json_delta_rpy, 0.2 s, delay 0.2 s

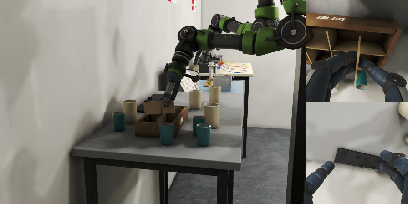R 304 -498 193, 39 15 -91, -27 96 4, 77, tips 0 -48 146, 12 47 147, -12 46 147. L 466 113 111, 29 -12 -95, 24 97 -5, 0, tips 0 9 145, 12 -7 146, -12 -7 146. Base. Camera 452 1235 355, 6 -98 -21, -100 -5 -2

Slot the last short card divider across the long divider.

{"right": {"grip": 0.62}, "left": {"position": {"x": 0.0, "y": 0.1, "z": -4.5}, "rotation": {"roll": 0.2, "pitch": 0.0, "yaw": 0.0}}}
